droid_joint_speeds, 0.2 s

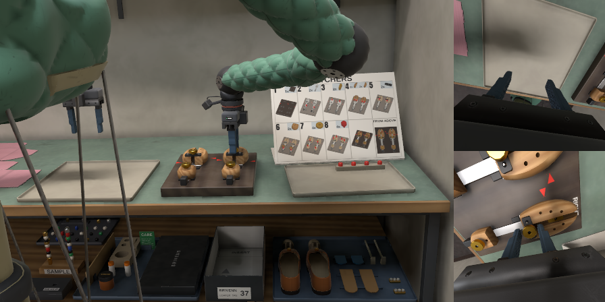R joints 55 27 -80 80 60 -79 -48, 809 -77 87, 0 0 -100, 98 20 0, 34. L joints 46 60 -72 114 62 -79 70, 626 326 172, 0 0 -100, 30 -95 0, 70. Torso joints 946. Base. Camera -509 -623 507, 88 38 -29, 38 -92 -5

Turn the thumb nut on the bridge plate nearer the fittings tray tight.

[0.19, 0.02, -0.29, 0.00, 0.18, 0.15, -2.03, 0.69, 0.00, 0.00, 0.00, 0.00, 0.00, 0.00, 0.00, 0.36, -0.004, 0.000, 0.000, 0.00]
